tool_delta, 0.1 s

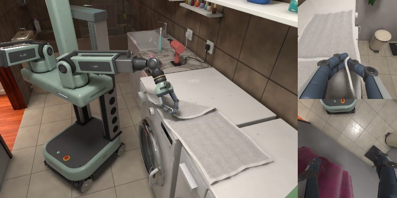R -838 570 580, 0 100 0, 84 0 -54, 126, tips 0 -75 146, 12 74 147, -12 74 147. L 116 586 744, 35 71 -61, -92 14 -36, 0, tips 0 3 145, 12 -6 148, -12 -9 145. Camera 1497, 0 57 82, 100 -1 0

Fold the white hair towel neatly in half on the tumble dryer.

R500500500 L498498497501500499500t500470478i500528484m500522488
